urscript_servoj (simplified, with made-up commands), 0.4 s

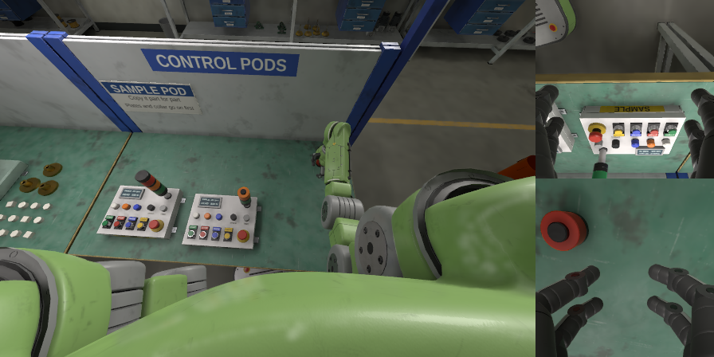R joints 19 -7 56 46 141 117 -61, 495 -339 88, 0 0 -100, -100 -4 0, 48, tips 19 -32 146, 18 32 147, -18 32 146, -18 -32 146. L joints 91 -12 55 72 95 -164 -114, 151 573 185, 31 -9 -95, 28 96 0, 126, tips 18 74 147, 18 -74 147, -18 -74 147, -18 74 147. Torso joints 810. Base. Head -10 62. Camera 95 -11 838, 46 -8 -88, -17 -98 0
right: servoj([0.3334, -0.1214, 0.9819, 0.8039, 2.4614, 2.0439, -1.0587])
right: rq_move(159)
right: set_thumb([0.019, -0.032, 0.146])
right: set_index([0.018, 0.032, 0.147])
right: set_middle([-0.018, 0.032, 0.146])
right: set_ring([-0.018, -0.032, 0.146])
left: servoj([1.5915, -0.2145, 0.9522, 1.2512, 1.6547, -2.8596, -1.9898])
left: rq_move(0)
left: set_thumb([0.018, 0.074, 0.147])
left: set_index([0.018, -0.074, 0.147])
left: set_middle([-0.018, -0.074, 0.147])
left: set_ring([-0.018, 0.074, 0.147])
set_torso([0.810])
set_base([0.000, 0.000, 0.0000])
set_head([-0.1758, 1.0822])

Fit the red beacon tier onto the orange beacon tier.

right: servoj([0.3243, -0.1397, 0.9951, 0.8171, 2.4534, 2.0522, -1.0549])
right: set_middle([-0.018, 0.032, 0.147])
left: servoj([1.5970, -0.1896, 0.9318, 1.2397, 1.6509, -2.8546, -2.0001])
set_base([0.045, -0.076, 0.0541])
